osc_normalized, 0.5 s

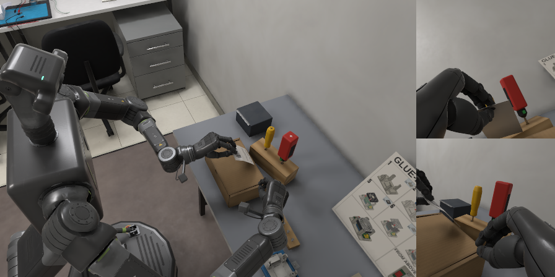R 577 -178 122, 6 67 -74, 75 46 48, 0, tips 16 44 124, 24 54 125, 6 50 126, -10 41 61, -21 40 55. L 532 -34 168, 86 -23 -45, -47 -6 -88, 0, tips 15 -42 123, 23 -51 125, 6 -53 123, -10 -42 56, -22 -42 51. Base. Camera 193 -627 1033, 25 60 -76, 93 -38 1

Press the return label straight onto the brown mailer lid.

[0.062, 0.429, 0.012, 0.022, 0.001, -0.014, 1.00, 0.000, 0.000, 0.000, 0.000, 0.000, 0.000, 0.000, 0.000, 0.000, 0.000, 0.000, 0.000, 0.000, 0.000, 0.000, -0.063, 0.004, -0.151, -0.040, 0.001, 0.010, 1.00, 0.000, 0.000, 0.000, 0.000, 0.000, 0.000, 0.000, 0.000, 0.000, 0.000, 0.000, 0.000, 0.000, 0.000, 0.000, 0.000, 0.000, 0.000]
